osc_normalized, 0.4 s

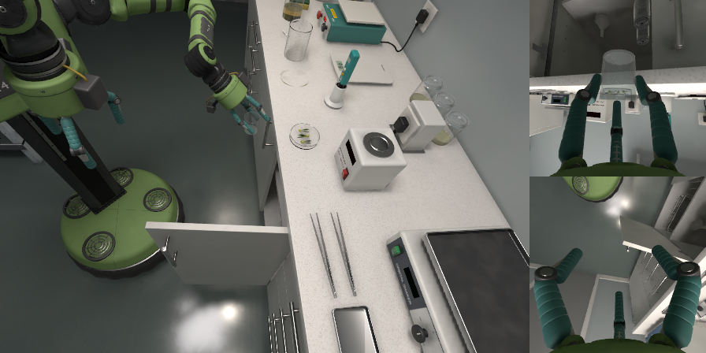R 413 3 1128, 0 0 -100, 0 100 0, 102. L 477 402 929, 66 31 -69, -68 63 -36, 54. Camera 798 -64 1514, -26 48 -84, 76 63 12

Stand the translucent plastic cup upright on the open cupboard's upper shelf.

[0.002, 0.001, -0.221, 0.000, 0.000, 0.000, -1.00, 0.000, 0.000, -0.219, 0.000, 0.000, 0.000, -0.02]
